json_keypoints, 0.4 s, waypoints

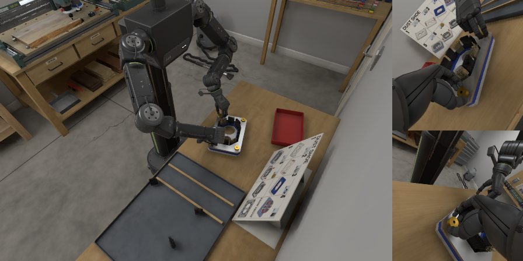R 427 -146 907, 0 0 -100, -62 78 0, 20, tips 14 22 105, 20 56 105, 5 54 105, -8 36 47, -18 35 43. L 363 35 907, 1 0 -100, -96 29 -1, 21, tips 13 -21 105, 20 -55 105, 6 -54 105, -9 -36 47, -18 -35 43. Base. Camera 823 -736 1873, -41 48 -78, 80 59 -5
{"right": {"points": [426.5, -146.1, 1026.7, 439.5, -161.8, 906.8, 414.4, -130.4, 906.7], "thumb": [13.6, 22.1, 104.6], "index": [20.0, 56.0, 105.4], "middle": [4.9, 53.8, 105.3], "ring": [-8.2, 35.7, 47.0], "little": [-18.3, 34.9, 42.7]}, "left": {"points": [361.5, 34.8, 1026.7, 343.2, 40.5, 906.6, 382.0, 28.7, 906.9], "thumb": [13.4, -21.0, 104.6], "index": [20.1, -54.8, 105.2], "middle": [5.6, -53.6, 104.5], "ring": [-8.5, -35.7, 46.7], "little": [-18.3, -34.8, 42.6]}, "base": [0.0, 0.0, 0.000]}

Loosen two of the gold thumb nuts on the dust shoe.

{"right": {"points": [426.6, -145.9, 1043.8, 429.1, -172.0, 923.9, 424.6, -120.8, 923.7], "thumb": [13.6, 17.2, 104.6], "index": [20.0, 61.7, 105.4], "middle": [4.9, 61.3, 105.3], "ring": [-8.2, 34.7, 50.0], "little": [-18.3, 33.9, 45.7]}, "left": {"points": [361.0, 33.8, 1043.5, 345.0, 53.5, 923.6, 377.1, 14.7, 923.5], "thumb": [13.3, -17.9, 104.5], "index": [20.2, -61.2, 105.1], "middle": [5.8, -60.0, 104.5], "ring": [-8.5, -34.7, 49.7], "little": [-18.3, -33.8, 45.6]}, "base": [0.0, -0.1, 0.000]}
